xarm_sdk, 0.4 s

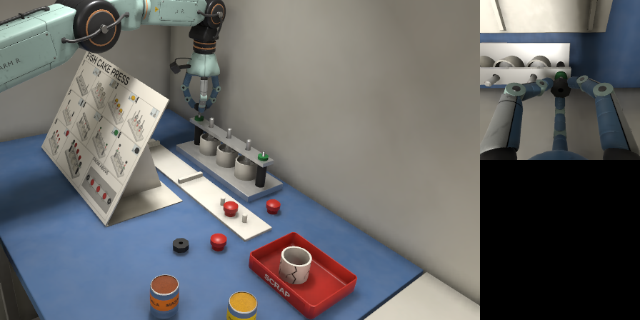R 674 137 142, -1 0 -100, 50 86 0, 27, tips 0 -21 146, 19 11 146, -19 11 146. Base. Camera -19 -799 595, 60 65 -47, 76 -64 9
arm.set_servo_cartesian([673.7, 137.4, 141.7, -179.8, -0.5, 149.7])
arm.set_gripper_position(161)
arm.move_thumb(0.0, -20.8, 146.0)
arm.move_index(19.2, 10.9, 146.1)
arm.move_middle(-18.6, 10.7, 146.0)
base.move(0.0, 0.0, 0.0)

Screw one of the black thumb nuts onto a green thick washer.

arm.set_servo_cartesian([673.1, 138.9, 132.2, -179.8, -0.5, 149.7])
arm.set_gripper_position(74)
arm.move_thumb(0.0, -11.0, 142.1)
arm.move_index(5.7, 3.0, 140.2)
arm.move_middle(-4.8, 4.3, 140.0)
base.move(-0.1, -0.1, 0.0)
